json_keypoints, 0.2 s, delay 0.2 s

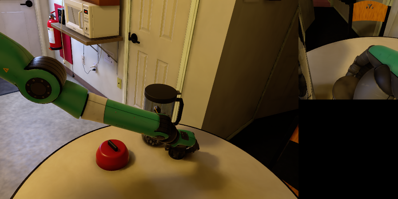R 780 -368 788, 26 33 -91, 79 -61 0, 66, tips 22 14 153, 30 100 155, 6 101 154. Camera 147 -730 1423, 65 57 -50, 70 -71 9
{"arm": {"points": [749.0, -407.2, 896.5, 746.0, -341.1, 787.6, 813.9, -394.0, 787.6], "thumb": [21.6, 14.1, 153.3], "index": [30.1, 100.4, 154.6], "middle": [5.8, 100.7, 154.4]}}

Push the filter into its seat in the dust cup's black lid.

{"arm": {"points": [749.2, -408.9, 910.7, 752.2, -347.4, 801.8, 808.3, -391.1, 801.8], "thumb": [21.7, 22.9, 153.3], "index": [30.1, 94.5, 153.7], "middle": [5.7, 96.5, 153.9]}}
